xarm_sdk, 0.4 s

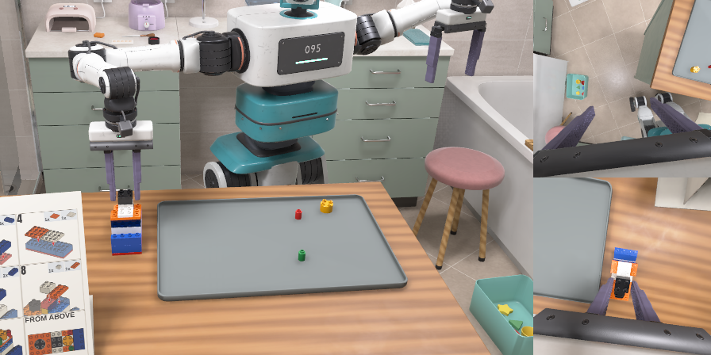R 291 -566 109, 0 0 -100, -34 -94 0, 40. L 364 288 297, 0 0 -100, 0 -100 0, 128. Base. Camera 1511 -936 838, -75 45 -48, 49 87 5
right.set_servo_cartesian([291.5, -566.1, 108.6, 179.8, 0.1, -19.8])
right.set_gripper_position(268)
left.set_servo_cartesian([363.8, 288.1, 296.7, 180.0, -0.1, 0.0])
left.set_gripper_position(850)
base.move(0.0, 0.0, 0.0)

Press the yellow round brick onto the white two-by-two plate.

right.set_servo_cartesian([296.2, -546.4, 141.3, 179.8, 0.0, -21.3])
left.set_servo_cartesian([363.8, 288.1, 296.5, 180.0, 0.0, 0.0])
